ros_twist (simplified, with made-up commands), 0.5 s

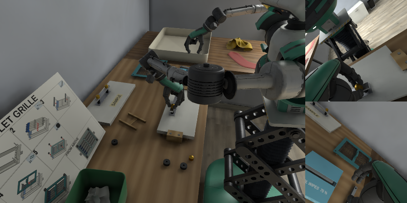R 411 -341 155, 0 -1 -100, 100 0 0, 34, tips 14 23 124, 24 71 126, 7 72 126, -10 40 66, -21 39 60. L 444 89 78, 0 -1 -100, 99 13 -1, 8, tips 15 -32 124, 24 -53 126, 6 -57 125, -10 -42 56, -22 -41 51. Camera 334 862 638, 21 -79 -57, -97 -25 0

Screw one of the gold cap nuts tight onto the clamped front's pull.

right_twist: {linear: {x: 0.000, y: 0.000, z: 0.000}, angular: {x: 0.00, y: 0.00, z: 0.00}}
right_gripper: {position: 0.034}
right_thumb: {thumb_x: 0.000, thumb_y: 0.000, thumb_z: 0.000}
right_index: {index_x: 0.000, index_y: 0.000, index_z: 0.000}
right_middle: {middle_x: 0.000, middle_y: 0.000, middle_z: 0.000}
right_ring: {ring_x: 0.000, ring_y: 0.000, ring_z: 0.000}
right_little: {little_x: 0.000, little_y: 0.000, little_z: 0.000}
left_twist: {linear: {x: -0.001, y: 0.000, z: 0.000}, angular: {x: -0.01, y: 0.00, z: -1.73}}
left_gripper: {position: 0.000}
left_thumb: {thumb_x: 0.000, thumb_y: 0.029, thumb_z: 0.010}
left_index: {index_x: 0.005, index_y: -0.022, index_z: 0.008}
left_middle: {middle_x: 0.001, middle_y: -0.016, middle_z: 0.007}
left_ring: {ring_x: 0.002, ring_y: 0.000, ring_z: 0.000}
left_little: {little_x: -0.001, little_y: 0.001, little_z: 0.000}
